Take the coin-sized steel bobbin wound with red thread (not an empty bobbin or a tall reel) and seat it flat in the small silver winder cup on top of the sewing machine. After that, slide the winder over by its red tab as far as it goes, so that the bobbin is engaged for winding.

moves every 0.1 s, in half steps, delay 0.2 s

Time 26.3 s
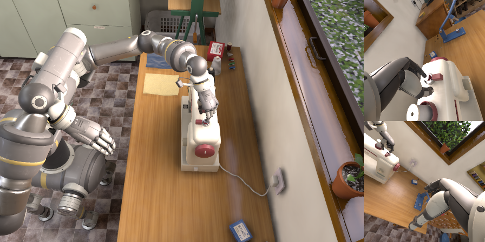C553 R450668352500600500598500482080t513490603i518589604m503590605r489590602l476588586e400679306 L533719417501600499450501586016t513481604i512440605m506464562r492466555l482467550e475696497

L500534500504502504500
L500532500
Li501501501
hold
L500528502
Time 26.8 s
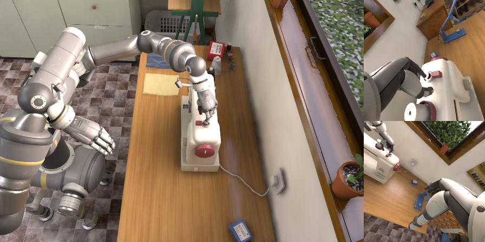C553 R449668353500600500598500482080t513490603i518589604m503590605r489590602l476588586e400679305 L533720417502600497450503586016t513481604i512440605m506464562r492466555l482467550e475697498

L500514500i501500502
L502500498
L502492496
L498488494
L495488492i500498500
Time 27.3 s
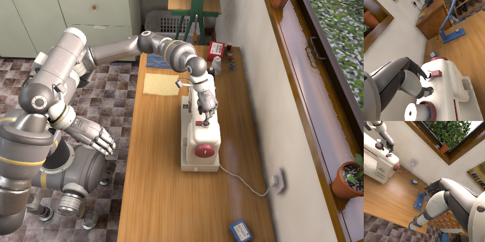C553 R450668353500600500598500482080t513490603i518589604m503590605r489590602l476588586e401679305 L533720417501600499450501587015t513481604i513442606m506464562r492466555l482467550e476697497

L495492490i500499499
hold
hold
hold
Li499500500
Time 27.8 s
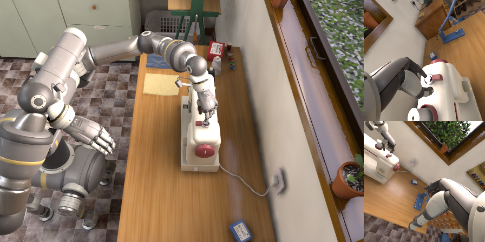C553 R450668353500600500598500482080t513490603i518589604m503590605r489590602l476588586e400679306 L533718416500600500450500587016t513481604i513441606m506464562r492466555l482467550e476696495

hold
hold
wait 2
L502510498
L502518498
L502522500
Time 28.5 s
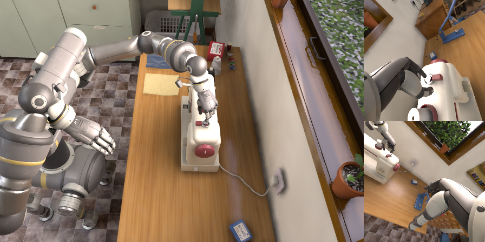C553 R450668353500600500598500482080t513490603i518589604m503590605r489590602l476588586e400679306 L533718416500600500450500587016t513481604i512440606m506464562r492466555l482467550e476695495

L500520502
L500526504
L500532504
Li501501500
L502528502
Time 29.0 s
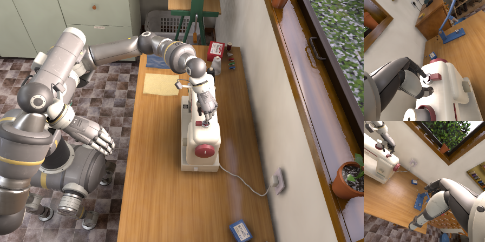C553 R449668353500600500598500482080t513490603i518589604m503590605r489590602l476588586e400679306 L533720415501600499450502587016t513481604i512440605m506464562r492466555l482467550e476697496

L502528502
hold
L500524502
L502512502
L500498500506502504500i501501501e499486492
L495492490504512502500
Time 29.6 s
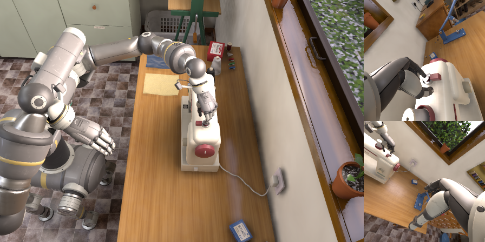C553 R449668353500600500598500482080t513490603i518589604m503590605r489590602l476588586e400679305 L533721415501600498450503587016t513481604i512440605m506464562r492466555l482467550e476698496

L487490483502522500500i501501500
L483496481502524500500i500501500
L487508483502522502500i499500500
L493522486500512502500
L497526490
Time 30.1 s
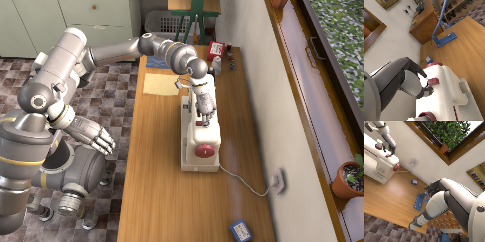C553 R449667353500600500598500482080t513490603i518589604m503590605r489590602l476588586e400679306 L530719412501600500463500593016t513481604i513441606m506464562r492466555l482467550e477697493

L499518490500500500500
L501506486
L501502482
L499502482
hold
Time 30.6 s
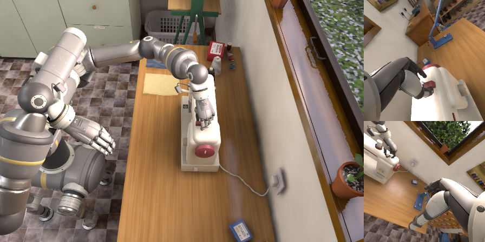C553 R450667353500600500598500482080t513490603i518589604m503590605r489590602l476588586e400679306 L530723409500600500466500594018t512482604i512441606m506464562r492466555l482467550e477699491

L500502496t501496500
Lt502495500
Lt502494500
L500500500t503493500
L501490508t503492500
L499476516
L489454517496496496500t503493499e492476527
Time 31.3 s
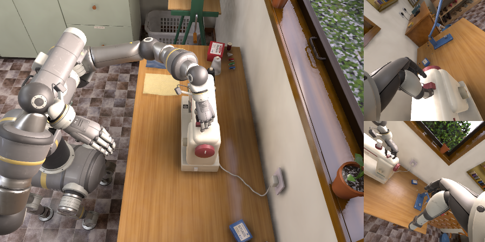C553 R450668353500600500598500482080t513490603i518589604m503590605r489590602l476588586e400679306 L530723408500600500466500594020t511484605i512441606m506464562r492466555l482467550e478699489

L475438516490490495500t501497499e487472541
L457442519483482493500t499502500e481480562
L446452524479476490500t498504500e474488578
L440458525477476488500e468490583
L440460523477476490500
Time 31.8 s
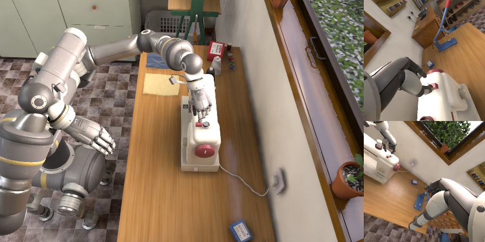C553 R450668353500600500598500482080t513490603i518589604m503590605r489590602l476588586e400679306 L525711412504600494460507591012t514477604i512441606m506464562r492466555l482467550e475694498

L451468518481480493500t500501500
L465478513488486495500
L482488505
L494496502498498500500
hold
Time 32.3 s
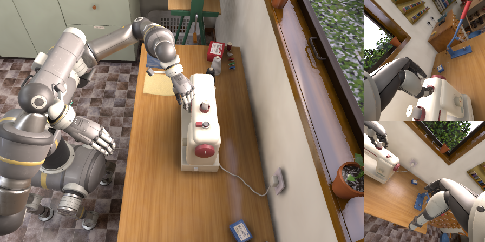C553 R450668353500600500598500482080t513490603i518589604m503590605r489590602l476588586e400679306 L511702416515596478445527579016t513480604i512441606m506464562r492466555l482467550e468692515

L500502500500500500500
hold
hold
hold
hold
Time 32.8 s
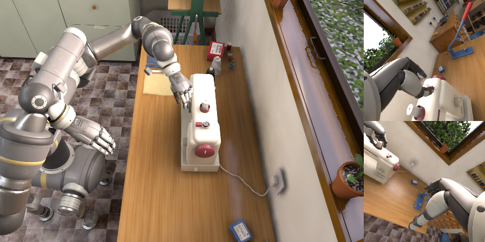C553 R450668353500600500598500482080t513490603i518589604m503590605r489590602l476588586e400679306 L511701417516596477444528578016t513481604i512441606m506464562r492466555l482467550e467692515

hold
hold
hold
hold
hold
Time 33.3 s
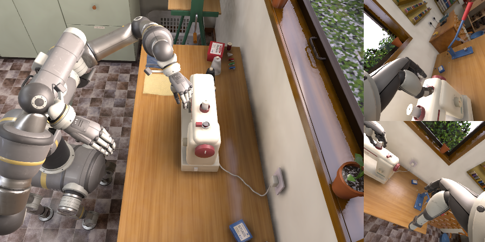C553 R450668353500600500598500482080t513490603i518589604m503590605r489590602l476588586e400679306 L511701417516596477444528578016t513481604i512441606m506464562r492466555l482467550e467692515

done
